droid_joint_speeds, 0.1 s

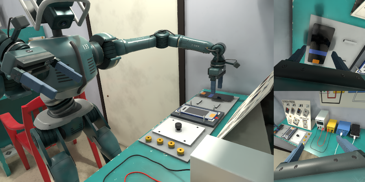R joints 57 62 -16 141 -100 88 33, 395 -195 1112, 70 40 -59, 52 -85 4, 110. L joints 100 63 -118 56 -75 77 -10, 493 564 855, 0 0 -100, -1 -100 0, 86. Torso joints 332. Base. Camera 810 -392 1234, -64 68 -35, 75 65 -10

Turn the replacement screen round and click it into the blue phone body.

[-0.01, 0.01, 0.02, 0.01, 0.01, -0.01, 0.00, 0.00, -0.13, -0.02, 0.01, -0.02, 0.02, -0.12, -0.01, 0.22, 0.000, 0.000, 0.000, 0.00]
